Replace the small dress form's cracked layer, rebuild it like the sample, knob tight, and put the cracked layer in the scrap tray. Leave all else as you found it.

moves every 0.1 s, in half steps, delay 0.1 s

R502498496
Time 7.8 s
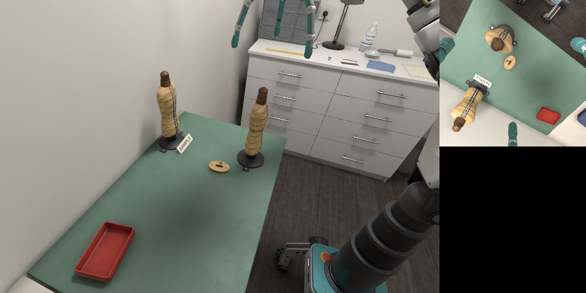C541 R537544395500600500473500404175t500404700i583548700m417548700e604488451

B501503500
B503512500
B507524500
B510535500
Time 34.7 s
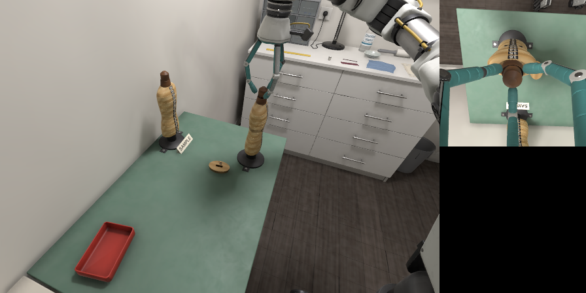C541 R539582407500600500422500438034t500476699i520512700m480512700e623530427

hold
Rt500503500i497498500m503498500
R502496498t500505500i495497500m504497500
Ri495497500m504497500
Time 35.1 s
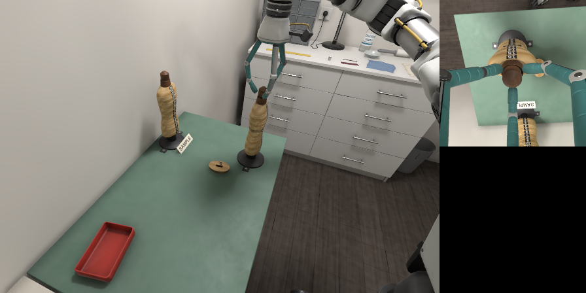C541 R539582407500600500419500441029t500479699i518510700m482510700e623530427

Rt500505500i495497500m505498500
Rt500505500i499500500m505498500
Rt500503499i495497498m504498498
R502498496t500506497i489494496m509494496
Rt500509497i486492495m512492495
R502498496500492500500t500509497
R502496496500456500500
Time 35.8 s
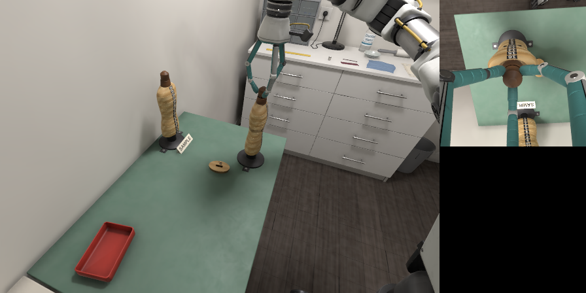C541 R539582407500600500420500440023t500482699i515509700m484509699e623530427

R502496498500412500500m513493495e506502500
R502496498500378500500t500509497i488492495m514493495
R500496498502364500500i488491495
R500496498502358500500
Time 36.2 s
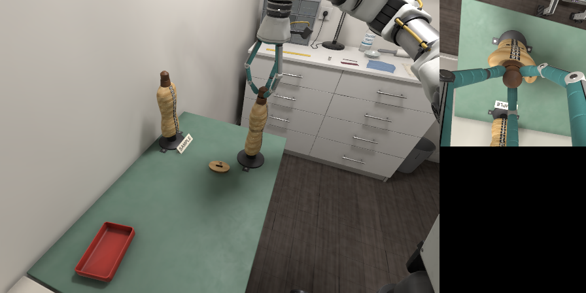C541 R539582407500600500456500410022t500482699i514509700m484509699e623530427

R500496496502358500500t500509497m514492495e504502500
R500496498500356500500t500510497i487491495m515492495
R500496498500356500500
R500496498500356500500
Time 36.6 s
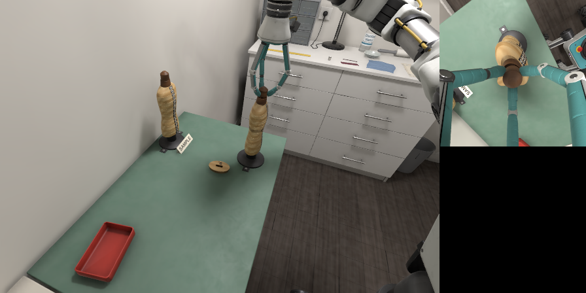C541 R539582407500600500534500406022t500482699i514509700m484509699e623530427

R500498496500356500500
R500498496500358502500e506504500
R500498496500358502500
R500496496500356502500
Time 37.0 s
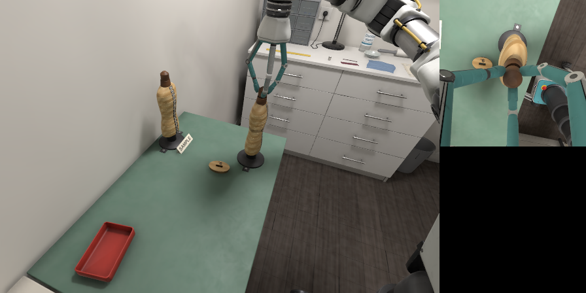C541 R539582407500600500592500460022t500482699i514509700m485509699e623530427

R500496496502356500500
R500496496502356500500
R500498496502356500500t500509497i487490494e504504500
R502498496500356500500
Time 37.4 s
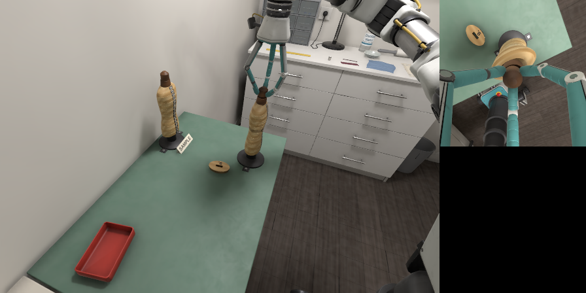C541 R539582407500600500592500539022t500483699i514509700m484509699e622531427

R502496496500356500500
R502498496500356500500
R502498496500356500500e504504500
R502496496500356500500
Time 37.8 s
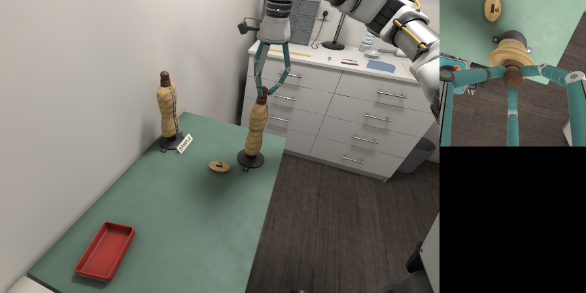C541 R539582407500600500535500594022t500482699i514509699m484509699e622531427

R502496496500356500500
R502498496500358500500
R502498496500358500500
R502496496500356500500e506504500
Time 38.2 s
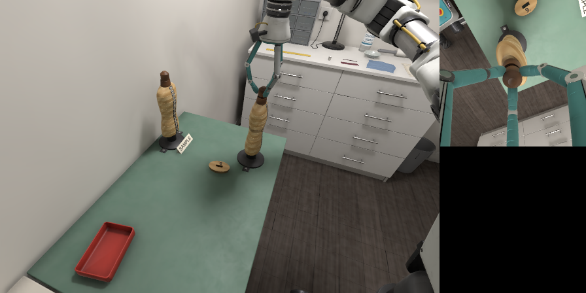C541 R539582407500600500456500590022t500482699i514509699m485509699e622531428

R502498496500364500500i488490495
R502498496500402500500
R502498496500444500500
hold
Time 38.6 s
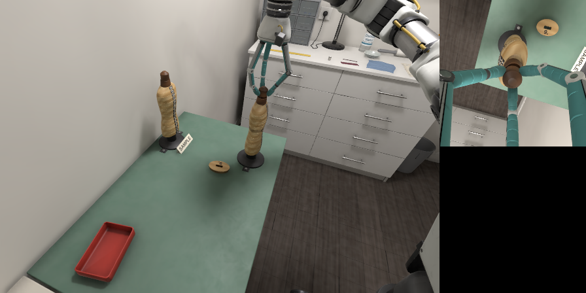C541 R539582407500600500409500542022t500482699i514509699m484509699e622531428

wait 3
Rt500505499i494495498m508495498
Rt500499500i500500501m500500501
Ri501500500m499500500
Rt500498500i501501500m499501500
Rt500498500i502501499m499501499
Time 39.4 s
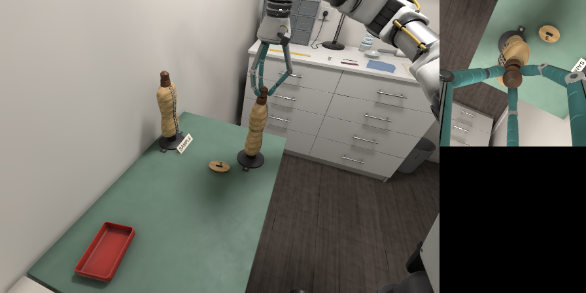C541 R539582407500600500407500536027t500480699i516510700m482510700e622531428

Rt500497500i502501500m498501500
Rt500499500i502501500
Ri503501500m498501500
R500496498500524500500t500499501
R500496498500566500500i502501500
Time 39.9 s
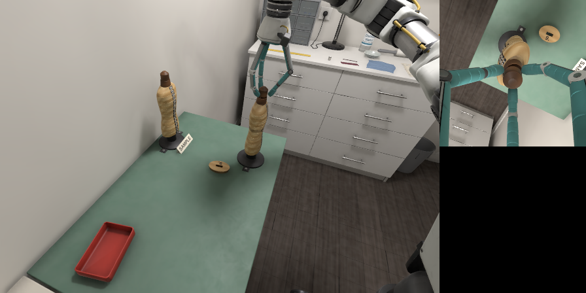C541 R539582407500600500408500539032t500478699i519511699m480511700e622531428

R502496498500604500500
R502498496500628500500t500499500e508502500
R502498496500636500500
R502498496500638500500
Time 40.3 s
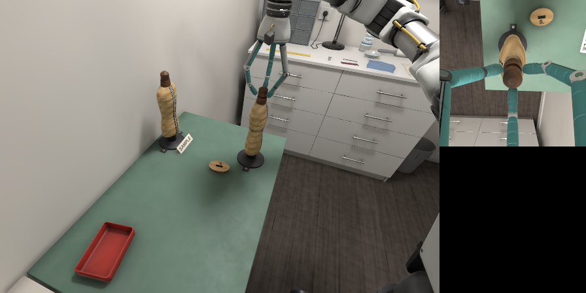C541 R539582407500600500449500586034t500477700i520512699m480512700e623531428

R500496496500640500500
R502498498500640500500e508502500
R502496498500640500500
R502496498500640500500
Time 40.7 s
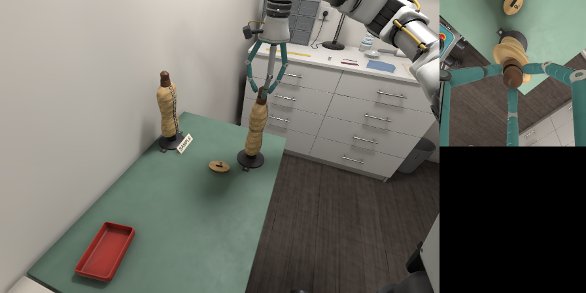C541 R539582407500600500526500597034t500477700i520512699m480512700e623531427

R502498496500640500500
R500498496500640500500
R500498496500638500500e508500500
R502498496500638500500
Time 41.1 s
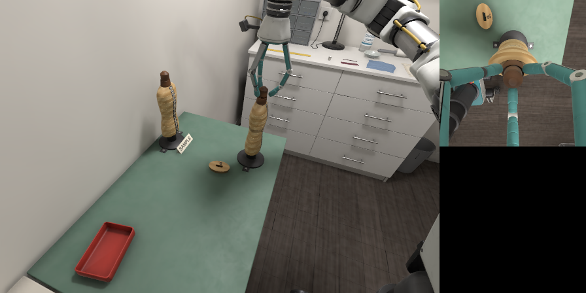C541 R539582407500600500587500550034t500477700i520512699m480512700e623531428

R502496498500640500500
R502496498500640500500
R500498498500640500500
R500498496500640500500e504496498
